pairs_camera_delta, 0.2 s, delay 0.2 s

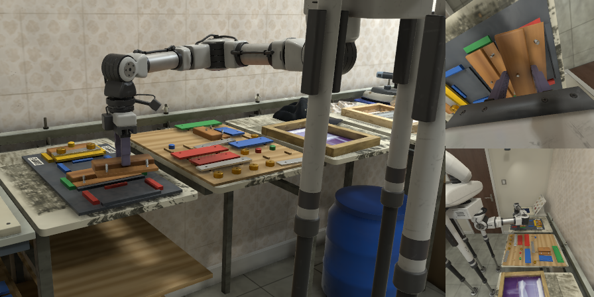R -251 22 1244, -2 96 29, 43 27 -86, 47. Base. Camera 478, 3 -96 -29

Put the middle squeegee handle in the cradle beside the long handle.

position x=-2 y=+29 z=-21 rotation rx=+0.3 ry=-9.2 rz=-2.9 grip=-10 | base forward=+0 left=+0 turn_left=+0.0
